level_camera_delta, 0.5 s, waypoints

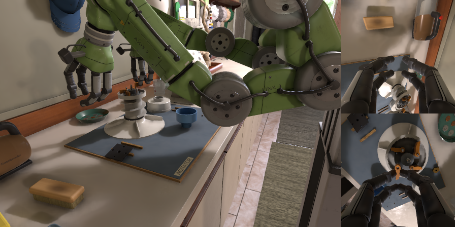R -113 189 852, 1 100 0, -54 0 84, 3, tips 18 -9 146, 18 10 146, -18 5 145, -18 -6 145. L -219 150 533, -42 88 21, -78 -47 41, 16, tips 19 16 146, 18 -16 146, -18 -16 146, -18 16 146. Base. Camera 1299, -1 36 93, 100 3 0

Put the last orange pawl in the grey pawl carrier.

R500502500500500500497t500513494i500481490m500483491r500517491 L500500500500500500501t500499500i500500500m500500500r500500500 B500500500
